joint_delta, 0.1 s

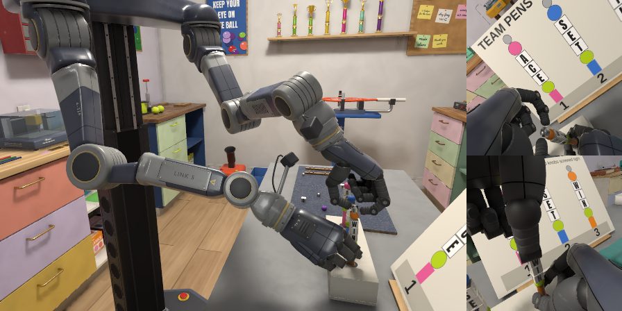R joints 4 31 -42 55 -12 -19 91, 666 21 78, 38 65 -66, 91 -39 14, 0, tips 16 35 124, 16 56 125, 7 45 64, -10 43 56, -22 42 51. L joints -20 54 -13 47 -20 -79 56, 662 25 158, 0 0 -100, -89 -45 0, 5, tips 10 -33 107, 25 -60 109, 6 -45 79, -10 -41 70, -22 -40 62. Torso joints 667. Base. Camera 826 -493 412, -64 72 -28, 75 66 -2

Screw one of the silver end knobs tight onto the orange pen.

R501499499502500500499500t501507498i501493498m500500500r500500500l500500500 L500500500501500500500503t509502499i493498499m500500500r500500500l500500500 B500500500
